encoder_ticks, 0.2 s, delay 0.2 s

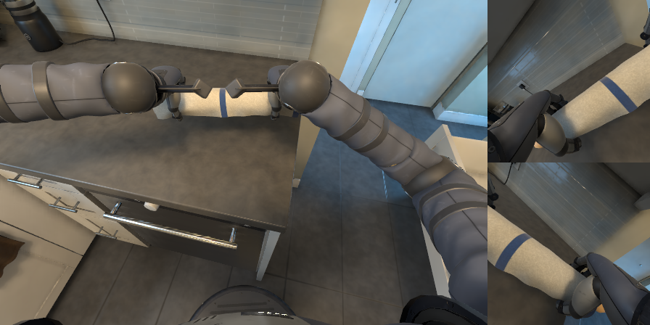R joints 55 28 -52 121 18 -101 59, 557 -98 1029, 28 -1 -96, 96 -4 28, 50, tips 15 12 124, 21 77 125, 4 77 125, -13 72 122, -28 74 109. L joints 101 44 -103 121 39 -72 88, 566 128 1031, 28 -1 -96, -96 3 -28, 52, tips 14 -12 124, 21 -78 125, 4 -79 126, -12 -73 122, -28 -74 109. Torso joints 693. Base. Camera 123 -4 1395, 58 -3 -81, -5 -100 0
2677,2362,1460,3420,2249,901,2716,50,15,12,124,21,77,125,4,77,125,-13,72,122,-28,74,109,3192,2551,873,3427,2493,1232,3045,52,14,-12,124,21,-78,125,4,-79,126,-12,-73,122,-28,-74,109,693,0,0,2048

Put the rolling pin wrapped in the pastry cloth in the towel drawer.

2655,2407,1483,3507,2270,883,2712,35,16,19,124,21,74,125,4,76,125,-13,72,122,-28,74,109,3193,2531,893,3508,2492,1127,3114,36,15,-19,124,21,-74,125,4,-76,125,-13,-73,122,-28,-75,109,694,0,0,2048
